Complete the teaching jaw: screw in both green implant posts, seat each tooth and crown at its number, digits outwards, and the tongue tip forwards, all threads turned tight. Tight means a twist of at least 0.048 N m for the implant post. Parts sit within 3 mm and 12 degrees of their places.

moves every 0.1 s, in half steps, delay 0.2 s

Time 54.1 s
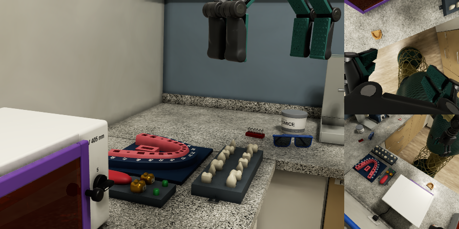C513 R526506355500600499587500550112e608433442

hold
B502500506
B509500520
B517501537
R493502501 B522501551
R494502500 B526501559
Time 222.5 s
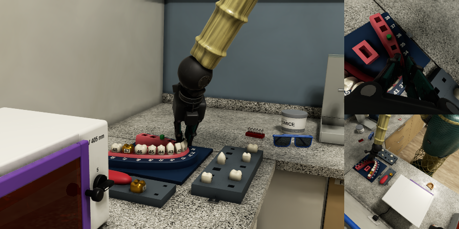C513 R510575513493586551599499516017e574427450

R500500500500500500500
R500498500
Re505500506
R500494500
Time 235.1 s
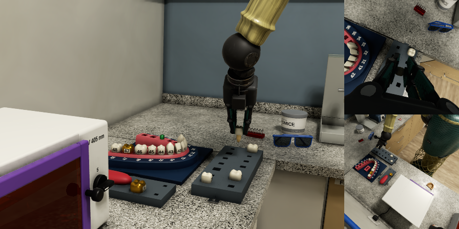C513 R545560499511586550598499479020e593408437

R401500551500434503500
R402500550500434503500
R404504549501434501500e531548588
R413518543501442501500e525560593
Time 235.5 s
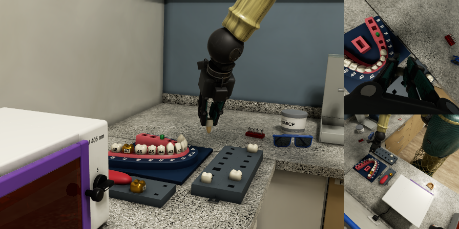C513 R524558510488586549597498526020e597413450

R429534537500452503500e511564581
R453542523500470503500
R480540507500486500500
R493526498
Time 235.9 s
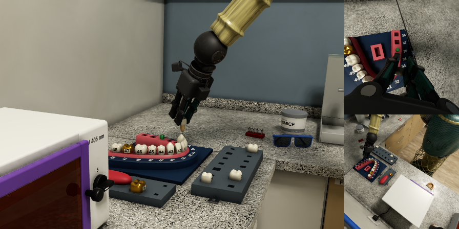C513 R506562520469586540577498564020e602425469

R499512496
R501504499
hold
R500500500
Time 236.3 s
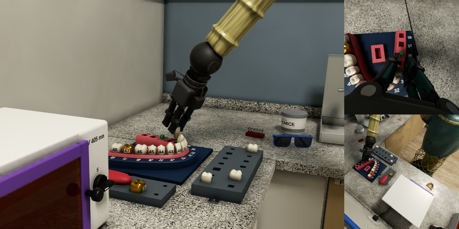C513 R503568521467586538573498568020e598429471

hold
hold
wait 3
R499506499500500503500
R499512499
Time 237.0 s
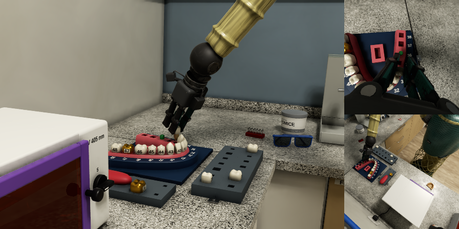C513 R503568521467586538573498568020e598429471

R500522497
R500530497e479512500
R500528500e481514503
R500522500
